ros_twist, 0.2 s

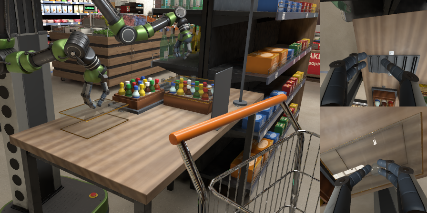R 388 -139 927, -1 -3 -100, -44 -90 3, 12, tips 0 -13 144, 12 16 146, -12 17 146. L 483 617 1017, -15 5 -99, 93 -34 -16, 32, tips 0 26 145, 12 -24 147, -12 -24 147. Base. Camera 1004 -1033 1283, -35 88 -32, 93 37 3

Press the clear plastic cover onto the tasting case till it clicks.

right_twist: {linear: {x: -0.001, y: 0.003, z: 0.022}, angular: {x: 0.00, y: 0.00, z: 0.00}}
right_gripper: {position: 0.000}
right_thumb: {thumb_x: 0.000, thumb_y: -0.003, thumb_z: 0.005}
right_index: {index_x: 0.000, index_y: 0.000, index_z: 0.000}
right_middle: {middle_x: 0.000, middle_y: 0.000, middle_z: 0.000}
left_twist: {linear: {x: 0.000, y: 0.000, z: 0.000}, angular: {x: 0.00, y: 0.00, z: 0.00}}
left_gripper: {position: 0.033}
left_thumb: {thumb_x: 0.000, thumb_y: 0.000, thumb_z: 0.000}
left_index: {index_x: 0.000, index_y: 0.000, index_z: 0.000}
left_middle: {middle_x: 0.000, middle_y: 0.000, middle_z: 0.000}
cmd_vel: {linear: {x: 0.000, y: 0.000}, angular: {z: 0.00}}
